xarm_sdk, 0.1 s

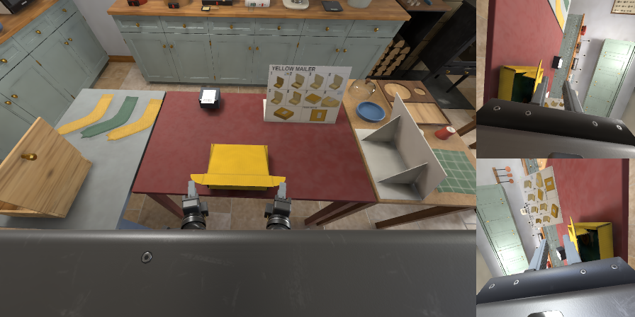R 327 -150 231, 91 -24 -34, -35 1 -94, 30. L 333 158 230, 92 22 -34, 35 -1 94, 29. Base. Head 0 60. Camera 116 0 811, 50 0 -87, 0 -100 0
right.set_servo_cartesian([326.9, -149.8, 230.9, -109.7, -4.4, -103.2])
right.set_gripper_position(229)
left.set_servo_cartesian([333.2, 158.4, 230.4, 109.8, -4.8, 101.6])
left.set_gripper_position(222)
base.move(0.0, 0.0, 0.0)
head.move(0.0, 60.0)

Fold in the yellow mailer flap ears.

right.set_servo_cartesian([327.0, -149.7, 204.1, -109.7, -4.3, -103.1])
left.set_servo_cartesian([333.2, 158.3, 202.9, 109.8, -4.8, 101.6])
base.move(0.2, 0.0, 0.0)
head.move(0.1, 60.0)
